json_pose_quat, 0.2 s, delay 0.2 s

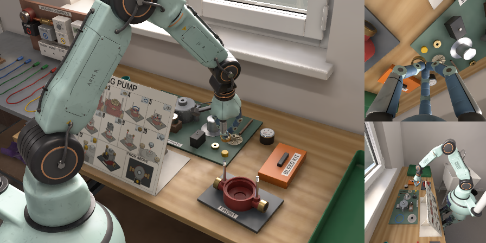R 465 -160 112, 14 5 -99, 93 34 15, 1, tips 0 -9 146, 7 5 146, -7 4 146. Base. Camera -443 -704 936, 63 50 -59, 57 -82 -7
{"arm": {"position": [0.465, -0.160, 0.112], "rotation": [0.043, 0.571, 0.817, 0.063], "gripper": 0.001, "thumb": [0.000, -0.009, 0.146], "index": [0.007, 0.005, 0.146], "middle": [-0.007, 0.004, 0.146]}, "base": [0.000, 0.000, 0.000]}

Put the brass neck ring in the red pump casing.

{"arm": {"position": [0.387, -0.244, 0.128], "rotation": [0.079, 0.678, 0.725, 0.086], "gripper": 0.000, "thumb": [0.000, -0.002, 0.143], "index": [0.001, -0.001, 0.142], "middle": [-0.001, -0.001, 0.142]}}
